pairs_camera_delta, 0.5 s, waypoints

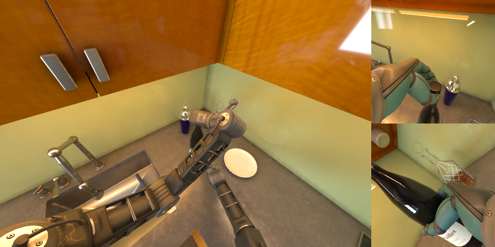R 61 128 752, -81 -41 42, 58 -57 58, 79, tips 15 4 124, 21 104 125, 4 93 126, -12 95 122. L 66 -28 591, 11 7 99, 95 28 -13, 28, tips 15 -25 124, 24 -69 126, 7 -68 125, -10 -43 56. Base. Camera 741, 0 -71 -70

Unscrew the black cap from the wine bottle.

R: position x=+0 y=-1 z=+1 rotation rx=-0.3 ry=+0.0 rz=+0.1 grip=-15 thumb thumb_x=+4 thumb_y=+46 thumb_z=-10 index index_x=+0 index_y=-16 index_z=+4 middle middle_x=+0 middle_y=-13 middle_z=-1 ring ring_x=+0 ring_y=-6 ring_z=+1 | L: position x=+1 y=-1 z=-1 rotation rx=+0.5 ry=-11.2 rz=-9.9 grip=+3 thumb thumb_x=+0 thumb_y=+3 thumb_z=+0 index index_x=+0 index_y=-2 index_z=+0 middle middle_x=+0 middle_y=-3 middle_z=+0 ring ring_x=+0 ring_y=+1 ring_z=+0 | base forward=+0 left=+0 turn_left=+0.0
